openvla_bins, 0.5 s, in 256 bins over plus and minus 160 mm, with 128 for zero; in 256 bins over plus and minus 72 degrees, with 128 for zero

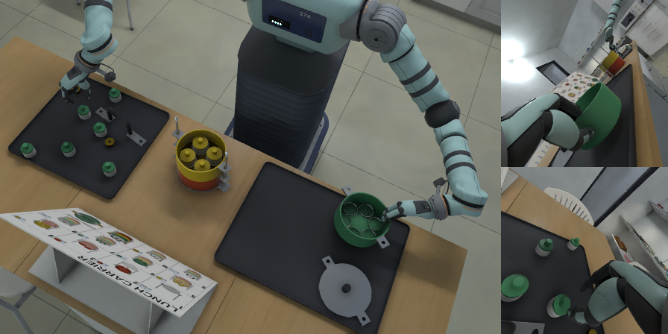R -482 -191 1269, -8 49 87, -92 31 -26, 17, tips 13 19 105, 13 60 106, 6 37 62. L 359 136 1190, -58 47 67, 81 18 56, 0, tips 14 -37 102, 18 -46 104, 4 -48 104. Base. Camera 1125, 8 -49 -87

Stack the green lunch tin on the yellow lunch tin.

128 128 128 128 128 128 55 128 128 128 128 128 128 128 128 128 128 116 110 128 128 128 0 128 128 128 128 128 128 128 128 128 128 128 128
